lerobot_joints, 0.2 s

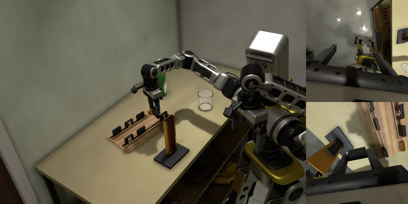R joints 124 72 -108 101 106 -102 23, 398 -372 225, -1 5 -100, 11 -99 -5, 54. L joints -13 144 52 82 145 -115 38, 327 236 480, 0 0 -100, 0 -100 0, 110. Torso joints 468. Base. Camera 833 849 1158, -27 -78 -57, -92 39 -9
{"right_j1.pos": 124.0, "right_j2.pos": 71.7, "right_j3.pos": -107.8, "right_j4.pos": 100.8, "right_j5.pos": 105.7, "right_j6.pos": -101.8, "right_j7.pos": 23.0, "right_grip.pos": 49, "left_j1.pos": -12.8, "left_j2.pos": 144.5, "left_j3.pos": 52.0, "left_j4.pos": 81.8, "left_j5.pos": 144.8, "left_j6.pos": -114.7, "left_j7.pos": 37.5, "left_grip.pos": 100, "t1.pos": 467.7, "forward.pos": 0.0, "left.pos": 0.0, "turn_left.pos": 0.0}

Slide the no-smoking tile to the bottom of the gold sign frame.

{"right_j1.pos": 124.6, "right_j2.pos": 69.6, "right_j3.pos": -107.0, "right_j4.pos": 100.6, "right_j5.pos": 107.0, "right_j6.pos": -102.9, "right_j7.pos": 34.7, "right_grip.pos": 40, "left_j1.pos": -12.8, "left_j2.pos": 144.5, "left_j3.pos": 52.0, "left_j4.pos": 81.8, "left_j5.pos": 144.8, "left_j6.pos": -114.7, "left_j7.pos": 37.5, "left_grip.pos": 100, "t1.pos": 467.7, "forward.pos": 0.0, "left.pos": 0.0, "turn_left.pos": 0.0}
